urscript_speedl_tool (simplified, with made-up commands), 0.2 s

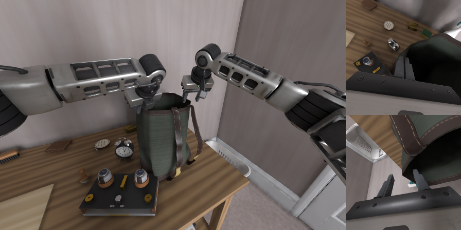R 80 186 523, -13 84 53, -97 0 -23, 52. L -133 203 443, -37 78 51, 78 -3 62, 2. Base. Head -12 27. Camera 1333, 0 45 89, 100 0 0

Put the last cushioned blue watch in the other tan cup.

right: speedl(in_tool([0.010, -0.001, 0.078, 0.00, 0.00, 0.00]), a=5)
right: rq_move(134)
left: speedl(in_tool([0.000, 0.000, 0.000, 0.00, 0.00, 0.00]), a=5)
left: rq_move(255)
set_base([0.000, 0.000, 0.00])
set_head([0.00, 0.00])
